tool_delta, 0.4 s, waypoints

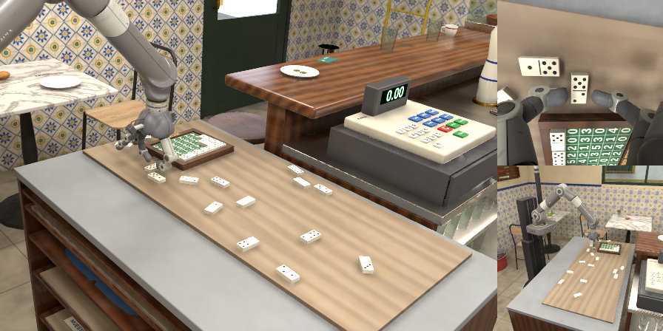R -230 706 1420, -6 100 4, -75 -7 66, 31, tips 0 -28 158, 30 125 157, 0 26 160, -30 125 157. Base. Camera 738, 3 44 90, 100 -7 0

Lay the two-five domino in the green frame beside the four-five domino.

R500499510500500500493t500501500i500500500m500494500r500501500 B500500500
